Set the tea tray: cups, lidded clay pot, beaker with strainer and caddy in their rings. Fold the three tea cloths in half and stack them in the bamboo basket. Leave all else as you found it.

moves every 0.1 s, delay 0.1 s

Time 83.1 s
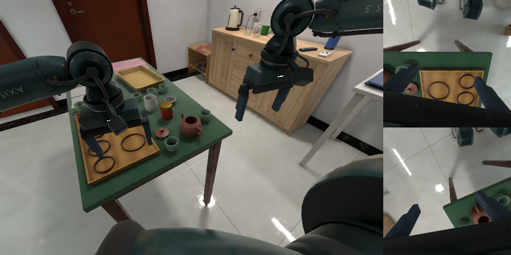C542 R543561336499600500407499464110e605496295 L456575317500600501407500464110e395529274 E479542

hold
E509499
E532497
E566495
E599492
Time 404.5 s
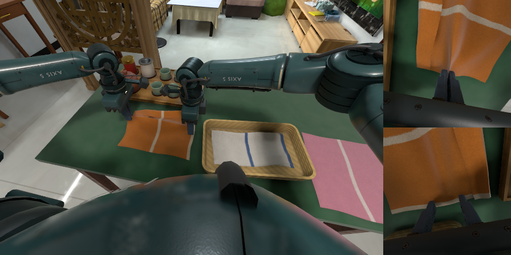C552 R502614339500600500512500599045e566540304 L446609346500600500489499401003e388546300 E512552

R499504500
R499504500
R500504501
R500503500
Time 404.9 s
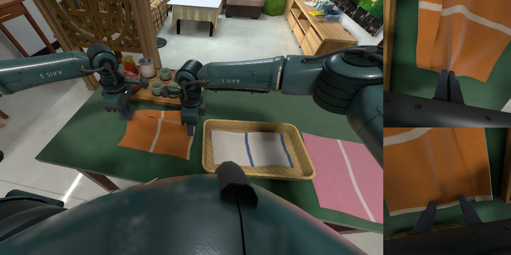C552 R502616339500600500512500599045e565541304 L446609346500600499489499401003e388546300 E512552

R500502500
R500502500
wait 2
R500501500500500500497
R500501500500500500509
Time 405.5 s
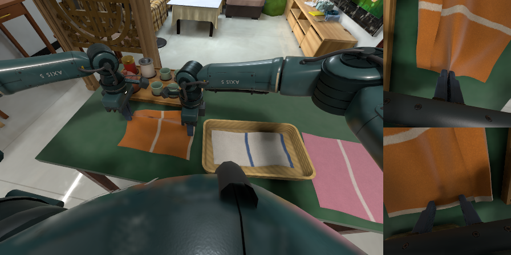C552 R502616339500600500512500599045e565541304 L446609346500600500489499401003e388546300 E512552

R500501500500500500509
R500501500500500500497
R500501500500500500496
hold
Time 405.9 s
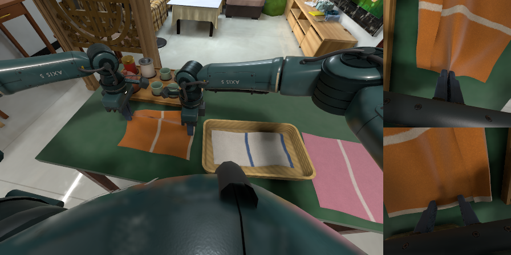C552 R502616339500600500512500599040e565541304 L446609346500600499489499401003e388546300 E512552

R500501500500500500497
hold
R500501500500500500497
hold
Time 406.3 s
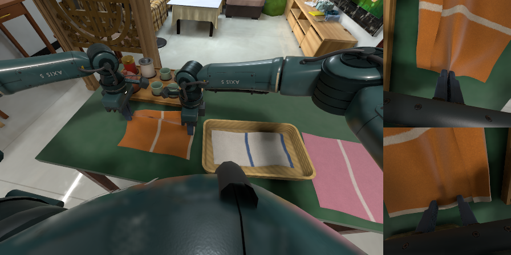C552 R501616339500600500512500599035e565541304 L446609346500600500489499401003e388546300 E512552

R500501500500500500497
hold
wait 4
R500501500500500500497
R500501500500500500496
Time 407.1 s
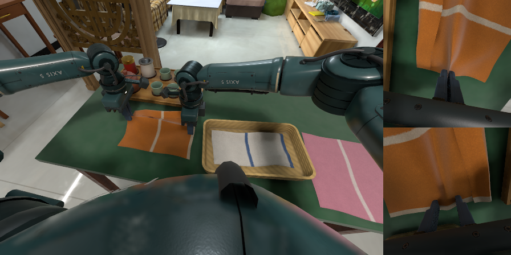C552 R501616339500600500512500599032e565541304 L446609346500600500489499401003e388546300 E512552

R500501500500500500508
R500501500500500500497
hold
R500501500500500500497
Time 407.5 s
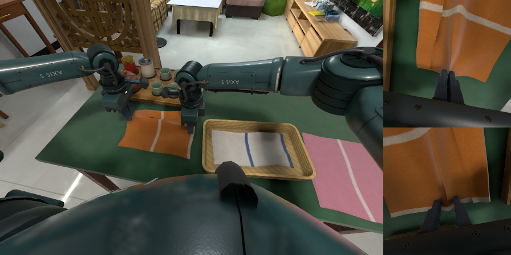C552 R501616339500600500512500599026e565541304 L446609346500600500489499401003e388546300 E512552

hold
R500501500500500500497
hold
R500501500500500500497
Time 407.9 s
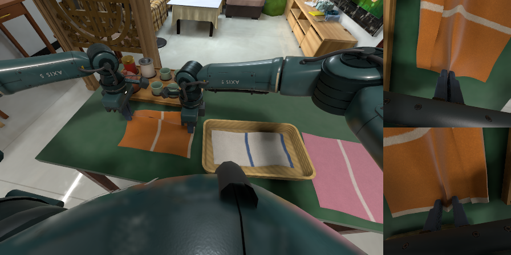C552 R501616339500600500511500599020e565541304 L446609346500600500489499401003e388546300 E512552

hold
R500501500500500499497
hold
R500501500500500500497
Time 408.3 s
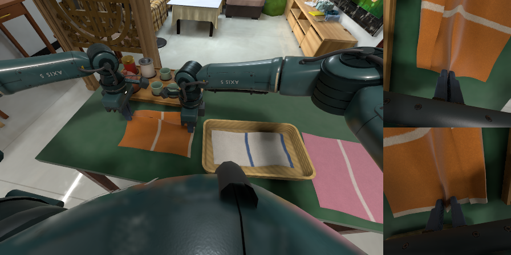C552 R501616339500600500511500599015e564541304 L446609346500600500489499401003e388546300 E512552

hold
R500501500500500500497
hold
R501501500500500500497
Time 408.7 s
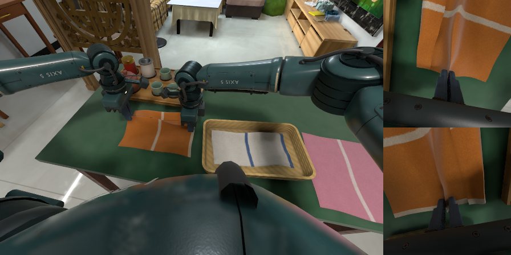C552 R501616339500600500511500599008e564541304 L446609346500600500489499401003e388546300 E512552

hold
hold
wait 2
R500499500 L500498500
R500495500 L500496500
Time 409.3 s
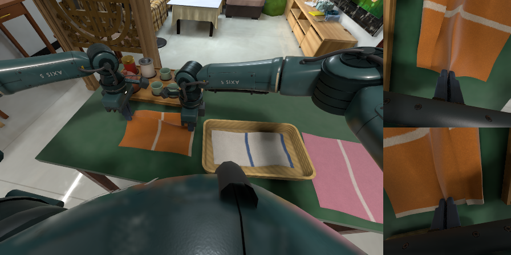C552 R501616339500600500511500599003e565541304 L446609346500600499489499401003e388546300 E512552

R500488501 L500493500
R500482501 L500489500
R500478501 L500486500
R501475500 L500485499
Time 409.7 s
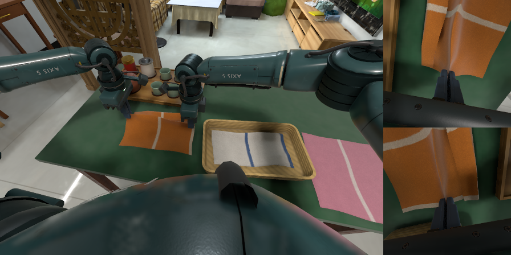C552 R501611339500600500511500599003e565538304 L446605346500600500489500401003e388545299 E512552

R500474500 L500485499501500500500
R500474500 L500484499
R500475500499500500500 L499482499
R501476500 L500481499
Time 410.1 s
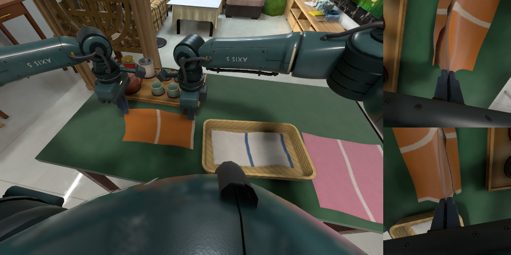C552 R502600339500600500511500599003e566533303 L446598345500600500489500401003e387544299 E512552

R500477501 L500479499
R500477500 L500478498
R500477500500499500500 L499478498500499500500
R500477500500498500500 L499477498
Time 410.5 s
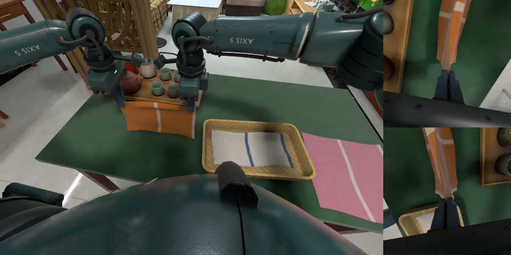C552 R502590339500600500511500599003e567528303 L446589344500600501489501401003e387541299 E512552

R500477500500498500500 L500477498500498500500
R501477500 L501476497
R504477498500498500500 L503477495500498500500e502489501
R508479495 L508479493e504489504
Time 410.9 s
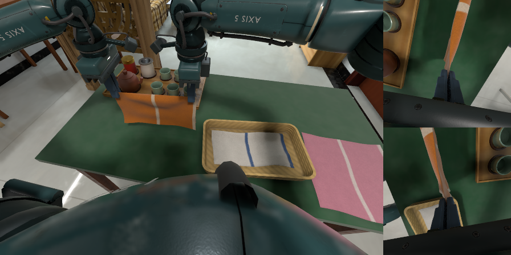C552 R502580339500600500509500600003e567523302 L446579343500600501492501400003e387539299 E512552

R517486490 L518486489
R525494486 L526494485
R530500484 L530499483499499500500
R531500484 L531500483
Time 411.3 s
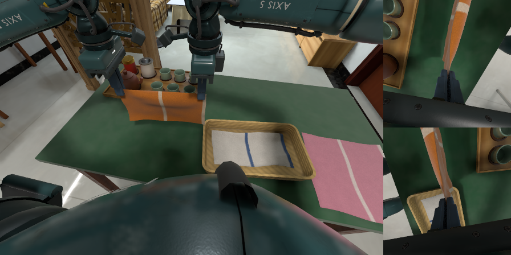C552 R512575333500600500507500600003e579519299 L456575337500600500493500400003e391536303 E512552

R531500483 L531501484500500500500
R531501483e531496487 L531501483
R531501483 L530501483
R531501483 L530501483
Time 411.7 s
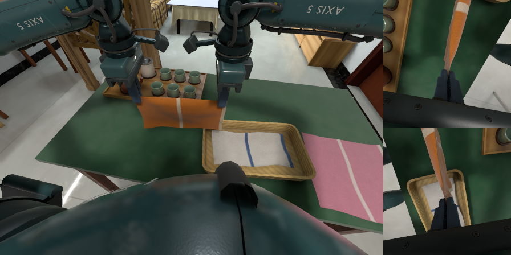C552 R523575327500600500507500600003e589518295 L468575331500600501493501400003e396535308 E512552

R531500483 L531501483
R531500483 L531500483
R531501484 L531500483
R531501484 L531501484e529494515
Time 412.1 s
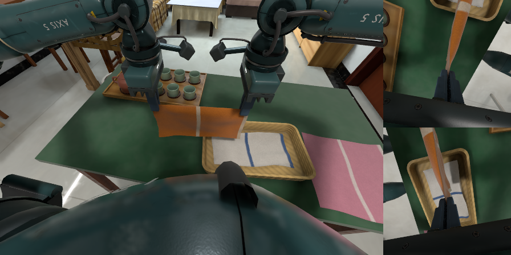C552 R537576320500600500507500600003e602519287 L481575324500600501493501400003e406534315 E512552

R531501483 L531501484e529494514
R531500483 L530501483e531495513
R531500483 L531501482e532496512
R531501483 L531501483
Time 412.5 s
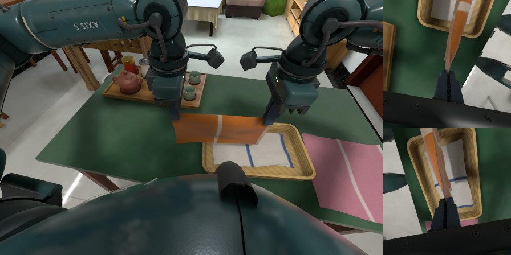C552 R550576313500600500508500600003e614520278 L494576317500600501493501400003e418532322 E512552

R531501483 L531500484
R530500484e521504471 L530500484500500500500
R531501483e519503469 L530501483
R530501483 L530501483
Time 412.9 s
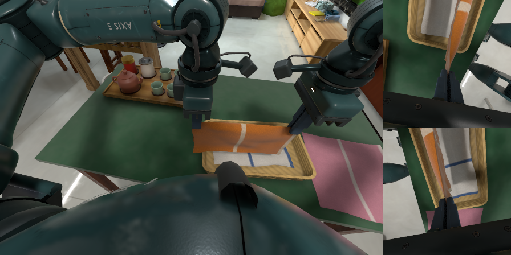C552 R563576306500600500507500600003e624522266 L507576310500600500493500400003e433530326 E512552

R528501484 L528501485
R523500487 L524501487
R517500491 L517501491
R510500495 L510500495
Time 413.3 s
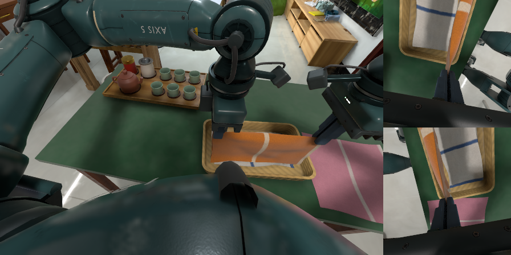C552 R574576300500600500507500600003e631525253 L518576304500600500493500400003e446529327 E512552

R505500498 L504500498
hold
hold
L500500500
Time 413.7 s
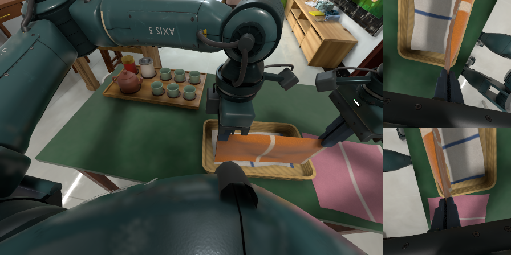C552 R576576299500600500507500600003e632526250 L520576303500600500493500400003e449529327 E512552

hold
hold
hold
hold
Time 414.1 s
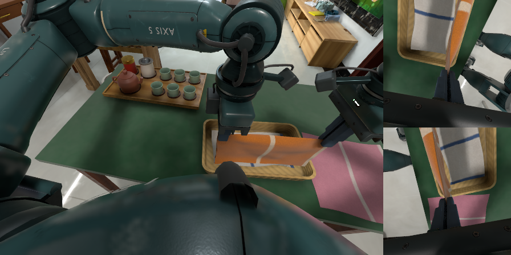C552 R576576299500600500507500600003e632526250 L520576303500600500493500400003e449529327 E512552

hold
hold
hold
hold
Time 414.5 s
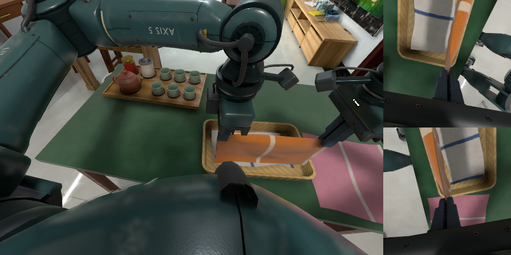C552 R576576299500600500507500600003e632526250 L520576303500600500493500400003e449529327 E512552

hold
R500501499 L500501500
R500503499500499500500 L500503499
R500506498 L499507498
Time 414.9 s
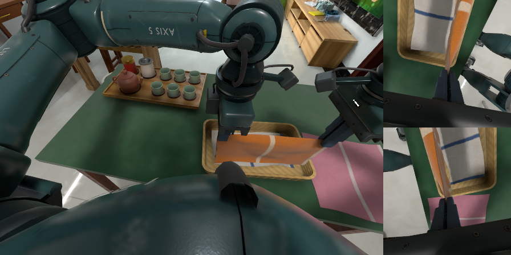C552 R576577299500600500507500600003e632526250 L520576303500600500493500400003e449529327 E512552

R499508498 L499509497
R499510497 L500511497
R499512496 L500513497
R500513497 L499513497
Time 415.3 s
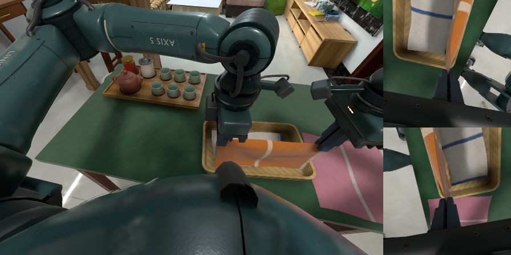C552 R576580298500600500507500600003e633528249 L520581301500600500493500400003e450531327 E512552

R499512498 L499512498
R500511500 L500511500
R500509503 L500509503
R501507506 L500507506
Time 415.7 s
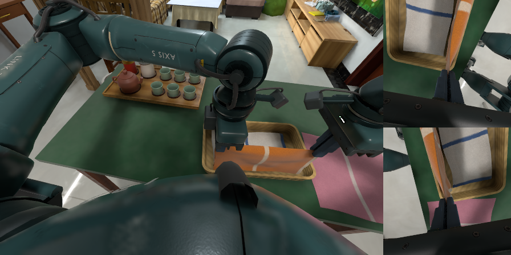C552 R575585297500600500507500600003e633530249 L520586301500600500493500400003e450534327 E512552

R500506508 L501506509
R501505510 L501505510
R501505511499500500500 L501505511499500500500
R501505511498500500500 L501505511498500500500
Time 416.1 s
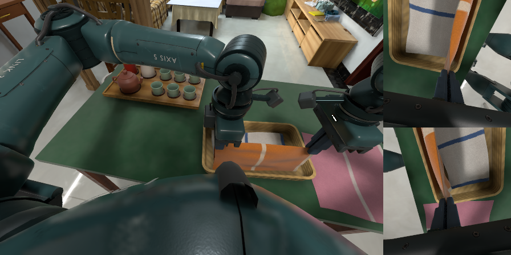C552 R576588301500600500507500600003e632530251 L520588305500600500493500400003e449535328 E512552

R500506511497499500500 L500506511497500501500
R501506511497500500500e495496511 L500507511497500501500
R501507511497500500500e495497511 L501507512497500500500
R501507512496500500500 L501508512496499500500
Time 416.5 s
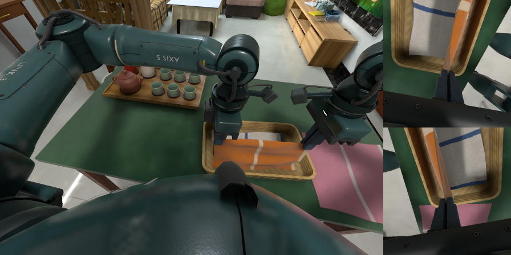C552 R576590306500600495507505600003e631530256 L520591309499600496493496400003e447537328 E512552

R500509511495500500500 L501508511495499500500
R501509511495500501500 L501509511495500500500
R501510511495500501500 L501509511495500500500
R501510511496500500500 L501510511496500500500
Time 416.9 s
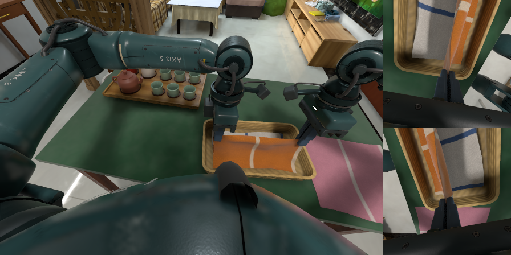C552 R576594311499599488506512599003e628531262 L520594314499599489494489401003e446541328 E512552

R501510511496500500500 L501510511496500500500
R501511510496500500500 L501511510496500500500
R501511510496500500500 L501511510496500500500
R501512509496500500500 L501512510496500500500
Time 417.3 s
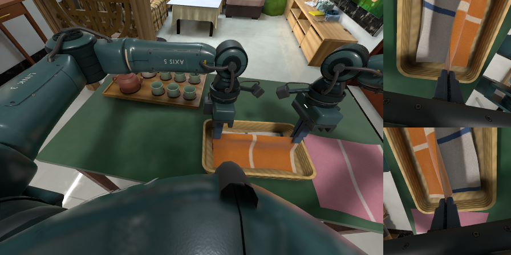C552 R577599316499598481506519598003e624533269 L521599319499598482494482402003e447545328 E512552

R501511509496500500500 L501511510496500501500
R501511510496500500500 L501511509496500501500
R500512510496500501500 L500512509496500500500
R500512510496500501500 L500512510496500500500
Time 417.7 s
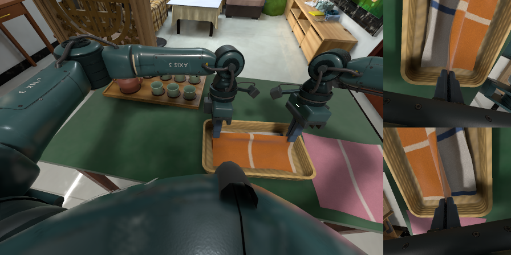C552 R577603319499597476506524597003e622535273 L521603323498597476494476403003e448547327 E512552

R501511509496500500500 L501511510496500500500
R501511510496500500500 L501511510496500500500
R501511510496500500500 L501511510496500500500
R501511509497500500500 L501510509496500500500
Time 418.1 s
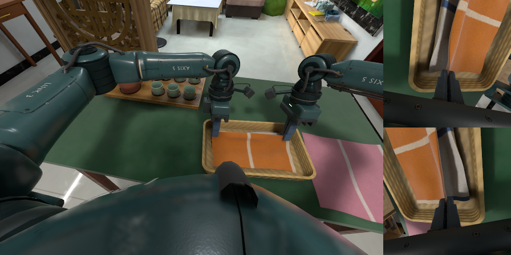C552 R577609324498595469506531595003e617539279 L521609328498595470494470405003e450551327 E512552

R500509507497500500500 L500509507497500500500
R500506505 L500506505498500500500
R500503503499500500500 L500504503
R500502501
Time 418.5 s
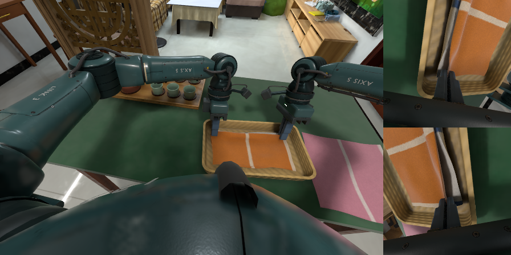C552 R577611326498594466506534594003e614541282 L521612330498594466494466406003e451553326 E512552

hold
hold
hold
R500500500500500500519 L500500501500500500519
hold
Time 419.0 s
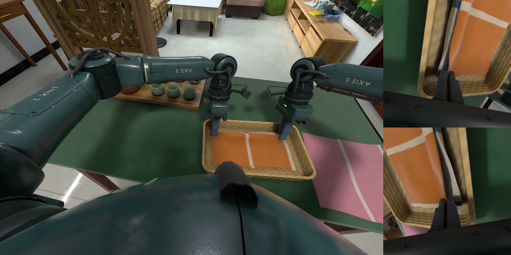C552 R577612326498594466506534594003e614541282 L521612330498594466494466406003e451553326 E512552

hold
hold
hold
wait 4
R501498501 L501499500
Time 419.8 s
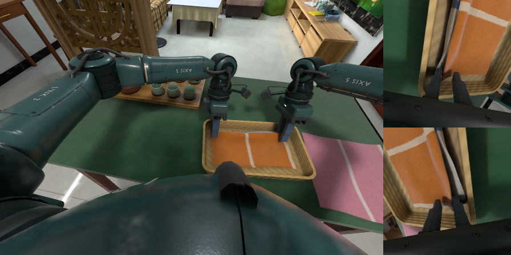C552 R577612326498594466506534594022e614541282 L521612330498594466494466406022e451553326 E512552

R501497502 L501497501
R500494502 L500494502
R500491503 L500492503
R500488503 L500489503
